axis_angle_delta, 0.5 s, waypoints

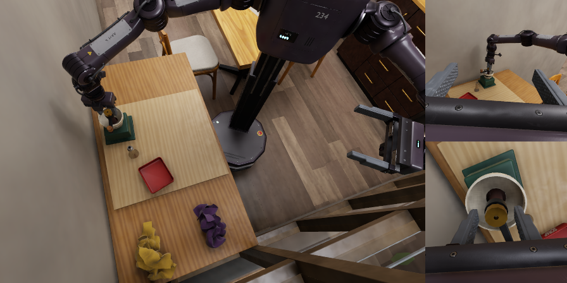R 438 -659 1011, 0 0 -100, -23 97 0, 52. L 529 119 1463, -12 -99 -7, -99 12 7, 110. Base. Camera 818 -190 1852, -41 0 -91, -24 97 11

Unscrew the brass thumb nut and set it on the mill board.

right position: 0.0 0.0 0.0; rotation: 0.77 0.54 -0.35 0.1; gripper: 0.5
left position: 0.0 0.0 0.0; rotation: -0.74 -0.67 -0.03 0.1
base: 0.0 0.0 0.0
